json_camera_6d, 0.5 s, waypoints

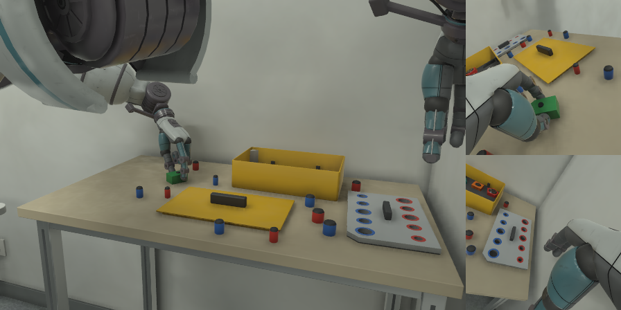R 307 -19 557, -2 97 25, 58 -19 79, 119, tips 21 -14 152, 30 130 154, 6 130 155. L -178 50 1116, -5 100 5, -79 -7 61, 2, tips 25 -61 148, 30 -113 155, 9 -55 92. Base. Camera 351, 2 -97 -25
{"right": {"position": [0.307, -0.019, 0.557], "rotation": [-0.813, -0.158, 0.560, 0.582, -0.193, 0.790], "gripper": 0.119, "thumb": [0.021, -0.014, 0.152], "index": [0.030, 0.130, 0.154], "middle": [0.006, 0.130, 0.155]}, "left": {"position": [-0.178, 0.050, 1.116], "rotation": [-0.613, 0.005, -0.790, -0.788, -0.069, 0.612], "gripper": 0.002, "thumb": [0.025, -0.061, 0.148], "index": [0.030, -0.113, 0.155], "middle": [0.009, -0.055, 0.092]}, "base": [0.000, 0.000, 0.000]}

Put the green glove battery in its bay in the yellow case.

{"right": {"position": [0.307, -0.019, 0.557], "rotation": [-0.813, -0.158, 0.560, 0.582, -0.193, 0.790], "gripper": 0.119, "thumb": [0.021, -0.014, 0.152], "index": [0.030, 0.130, 0.154], "middle": [0.006, 0.130, 0.155]}, "left": {"position": [-0.147, -0.005, 1.092], "rotation": [-0.621, 0.003, -0.784, -0.783, -0.058, 0.619], "gripper": 0.000, "thumb": [0.026, -0.069, 0.145], "index": [0.030, -0.107, 0.155], "middle": [0.009, -0.055, 0.093]}, "base": [0.000, 0.000, 0.000]}
